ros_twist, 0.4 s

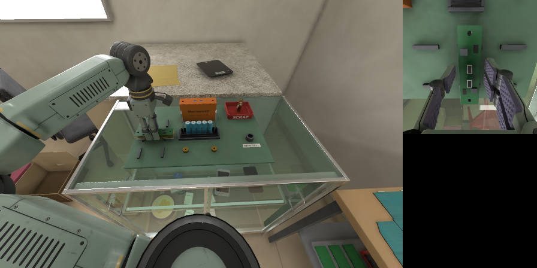R 627 152 50, 0 0 -100, -100 0 0, 47. Base. Head -3 47. Camera 236 -4 434, 69 -3 -73, -5 -100 0

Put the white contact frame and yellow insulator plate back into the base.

twist: {linear: {x: 0.001, y: 0.001, z: -0.041}, angular: {x: 0.00, y: 0.00, z: 0.00}}
gripper: {position: 0.047}
cmd_vel: {linear: {x: 0.000, y: 0.000}, angular: {z: 0.000}}
head: {pan: 0.00, tilt: 0.00}
